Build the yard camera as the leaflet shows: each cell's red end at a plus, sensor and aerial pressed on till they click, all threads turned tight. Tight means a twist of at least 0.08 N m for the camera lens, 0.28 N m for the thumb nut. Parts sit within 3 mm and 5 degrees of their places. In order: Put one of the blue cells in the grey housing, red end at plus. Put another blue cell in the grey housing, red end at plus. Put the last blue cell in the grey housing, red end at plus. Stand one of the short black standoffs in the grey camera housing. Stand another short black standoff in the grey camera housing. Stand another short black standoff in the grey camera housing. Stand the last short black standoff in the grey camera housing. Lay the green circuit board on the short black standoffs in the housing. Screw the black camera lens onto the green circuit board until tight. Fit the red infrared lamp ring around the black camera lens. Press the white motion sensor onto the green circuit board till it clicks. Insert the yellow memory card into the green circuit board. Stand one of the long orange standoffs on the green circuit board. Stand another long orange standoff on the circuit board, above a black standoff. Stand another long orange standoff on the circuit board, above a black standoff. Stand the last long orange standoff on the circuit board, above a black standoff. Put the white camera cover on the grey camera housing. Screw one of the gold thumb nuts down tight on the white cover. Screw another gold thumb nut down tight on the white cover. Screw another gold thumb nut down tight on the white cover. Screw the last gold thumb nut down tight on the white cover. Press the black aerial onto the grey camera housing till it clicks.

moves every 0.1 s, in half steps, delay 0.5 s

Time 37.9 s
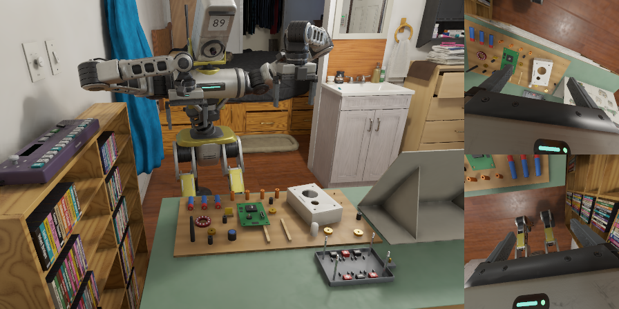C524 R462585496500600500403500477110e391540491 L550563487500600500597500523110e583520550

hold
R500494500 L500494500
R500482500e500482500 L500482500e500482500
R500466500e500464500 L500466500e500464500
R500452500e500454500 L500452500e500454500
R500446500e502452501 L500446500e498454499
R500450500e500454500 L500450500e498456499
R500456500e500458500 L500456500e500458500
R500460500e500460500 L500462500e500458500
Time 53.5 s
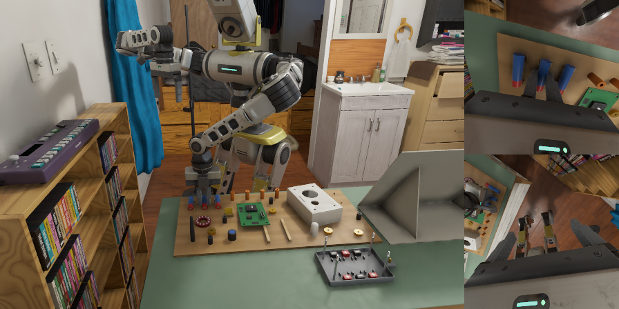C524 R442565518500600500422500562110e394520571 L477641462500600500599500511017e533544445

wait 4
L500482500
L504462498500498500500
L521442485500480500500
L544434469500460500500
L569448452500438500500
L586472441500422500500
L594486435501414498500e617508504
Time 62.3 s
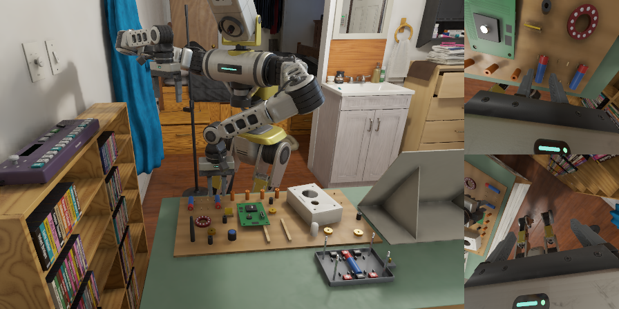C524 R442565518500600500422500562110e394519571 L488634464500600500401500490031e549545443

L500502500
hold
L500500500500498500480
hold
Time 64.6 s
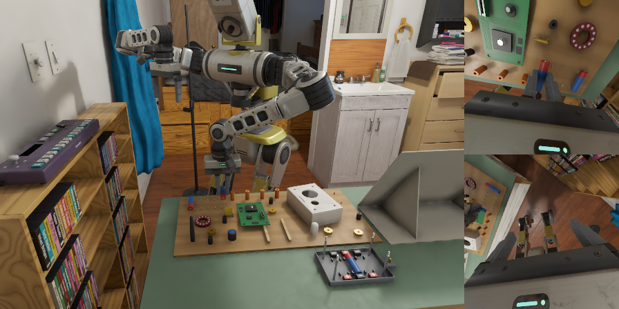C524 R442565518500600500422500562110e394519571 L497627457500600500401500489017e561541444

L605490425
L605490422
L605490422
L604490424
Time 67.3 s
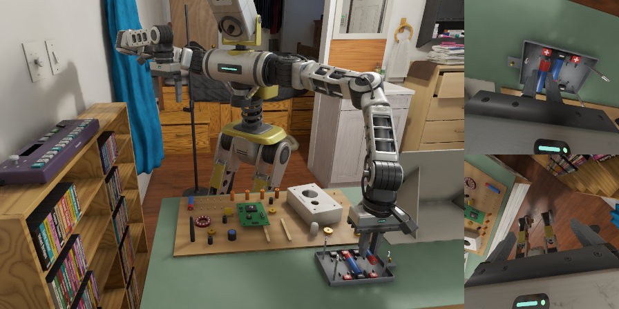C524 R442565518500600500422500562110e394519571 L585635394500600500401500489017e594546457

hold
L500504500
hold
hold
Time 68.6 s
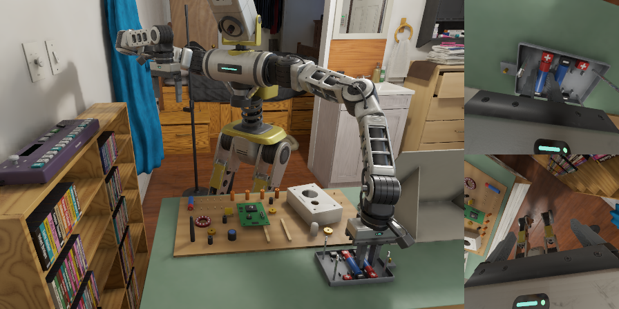C524 R442565518500600500422500562110e394519571 L585642394500600501401500489021e590549455

L500430500
L493412503
L465418521
L432440539502500501503
L406472554
L394496561500502500500
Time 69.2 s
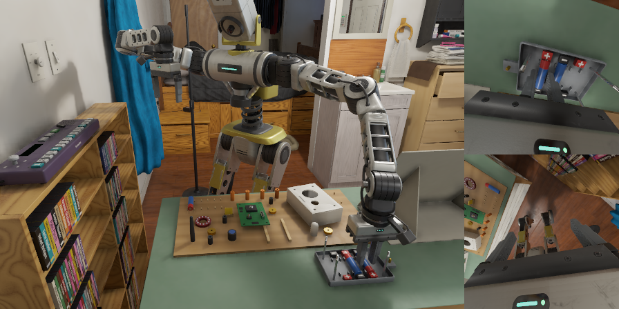C524 R442565518500600500422500562110e394519571 L585636394500600501401500489021e594546457

L390508564
Re500502500 L387510565e482492484
L387510565
L388508563500500500503
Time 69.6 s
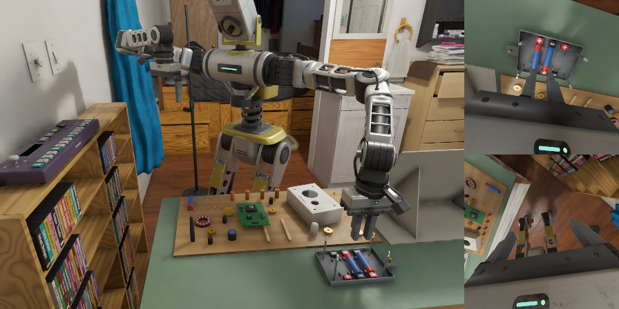C524 R442565518500600500422500562110e394519571 L575621399499600501401500489024e601542462

L388510566
L387510565
L390510564e429494462
L390510564e419494460
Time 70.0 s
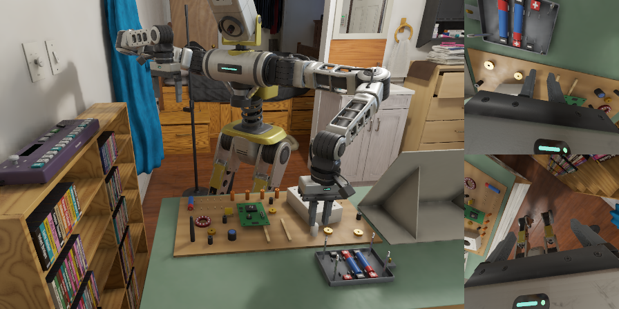C524 R442565518500600500422500562110e394520571 L551622413500600501400500490024e598541460

L388508563e412498463
L387510565500502500503e405502467
L388510563e399504473
L390510564e391506480
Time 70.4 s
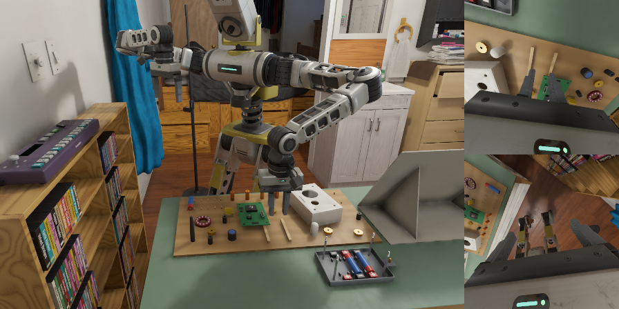C524 R442565518500600500422500562110e394520571 L527624427500600501400500490027e585540452

L390508564
L390510564
L394514561499500502500
L405516555499502502503
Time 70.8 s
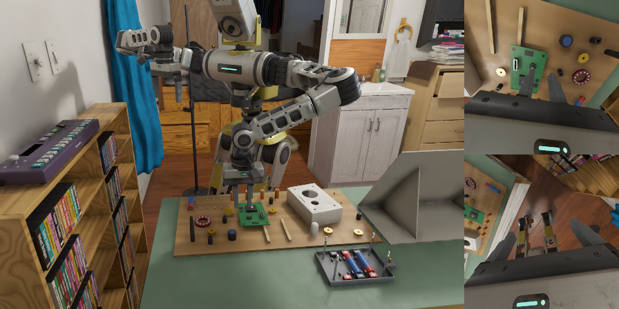C524 R442565518500600500422500562110e394520571 L503626441501600500400501491030e564541444

L432520539
L463522521
L486514507
hold
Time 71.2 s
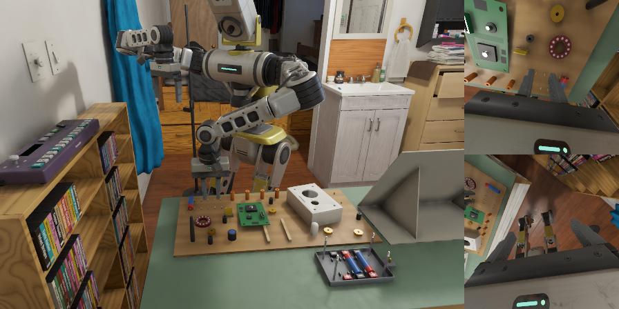C524 R442565518500600500422500562110e394520571 L479629454501600500400501491030e540544444

hold
hold
hold
L498514499500498500500
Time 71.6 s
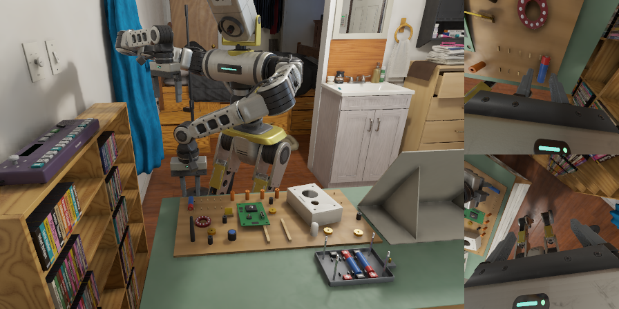C524 R442565518500600500422500562110e394520571 L466633462501600500400501492033e530548447

L498530499500496500500
L500534500500496500500
L501530498e492512505
L498520499e493504503
L500510500
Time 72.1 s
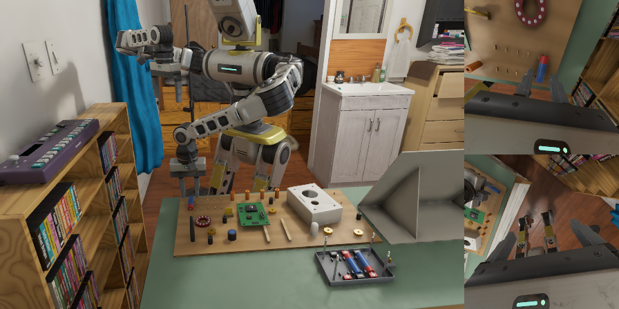C524 R442565518500600500422500562110e394520571 L466633462500600500400500492033e529548447

hold
hold
hold
L500500500500500500478
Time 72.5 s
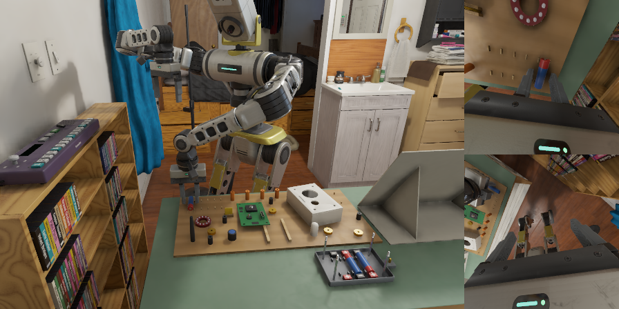C524 R442565518500600500422500562110e394519571 L466640462500600500401500489033e528551448

hold
hold
hold
hold
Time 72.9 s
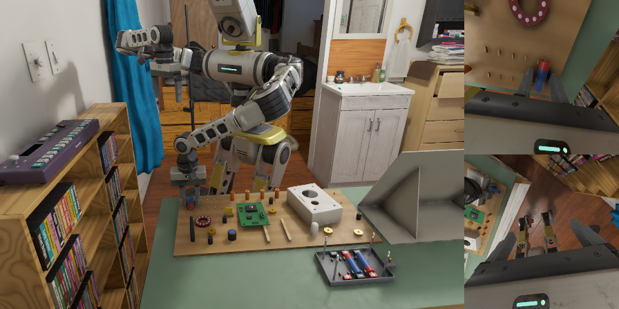C524 R442565518500600500422500562110e394520571 L466641462500600500401500490033e528551448

L500500500500500500493
L500500500500500500504
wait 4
L500484500
L502466497
L519444486
L541436474
L567448455
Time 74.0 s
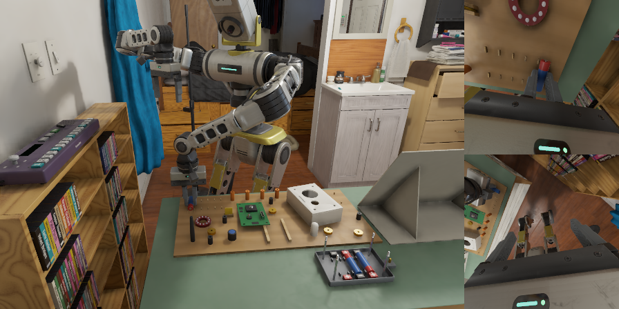C524 R442565518500600500422500562110e394520571 L466641462500600500401500490017e528551448

L588468440
L598484432
L601490432e603486499
L602492430e600486507
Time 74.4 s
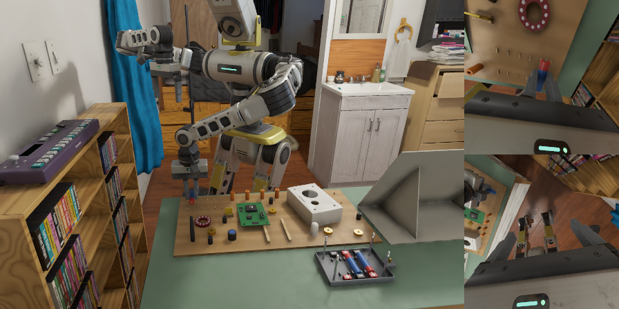C524 R442565518500600500422500562110e394520571 L470630459500600500401500489017e534545445

Re502496501 L602492430e596490514
Re500506500 L602492430e592494519
L601490432e588498526
L601490432e577500528
